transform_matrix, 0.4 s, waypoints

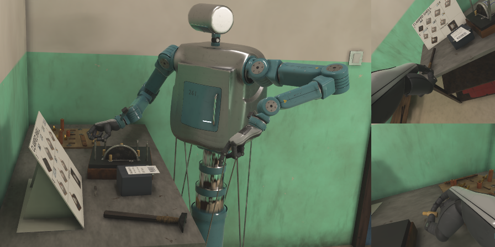R 405 -354 900, 75 27 -61, 36 -93 1, 0, tips 18 35 106, 20 57 108, 6 43 63. L 379 359 988, 0 0 -100, -95 30 0, 0, tips 33 -78 95, 29 -110 121, 5 -40 64. Base. Camera 1724 1170 1535, -76 -59 -26, -63 78 6
right matrix: 0.563 0.355 0.746 0.405 0.226 -0.935 0.275 -0.354 0.795 0.014 -0.606 0.900; gripper: 0.000; thumb: 0.018 0.035 0.106; index: 0.020 0.057 0.108; middle: 0.006 0.043 0.063
left matrix: -0.301 -0.954 0.002 0.379 -0.954 0.301 -0.001 0.359 0.001 -0.002 -1.000 0.988; gripper: 0.000; thumb: 0.033 -0.078 0.095; index: 0.029 -0.110 0.121; middle: 0.005 -0.040 0.064
base: 0.000 0.000 0.000

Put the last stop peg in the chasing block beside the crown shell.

right matrix: 0.680 0.578 0.451 0.472 0.528 -0.813 0.245 -0.311 0.508 0.072 -0.858 0.984; thumb: 0.018 0.039 0.104; index: 0.019 0.053 0.107
left matrix: -0.301 -0.954 0.001 0.379 -0.954 0.301 -0.001 0.359 0.001 -0.002 -1.000 0.988
